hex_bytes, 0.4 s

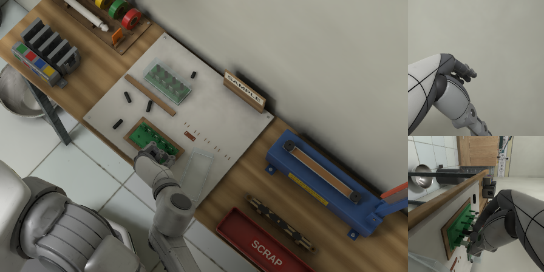R -87 1616 496, 31 63 71, -90 -3 43, 0, tips 18 42 123, 19 60 124, 7 47 73, -11 45 65. L -308 966 661, 96 28 -7, -17 33 -93, 104, tips 9 10 133, 25 -112 135, 7 -113 135, -11 -113 131. Camera 1665, 1 95 32, 100 -1 0

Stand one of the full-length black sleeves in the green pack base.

8307F481D800800800FF380782D7F28077D07E58008067D98008087E68008027FB800800800000800800800800800800800800800800800800
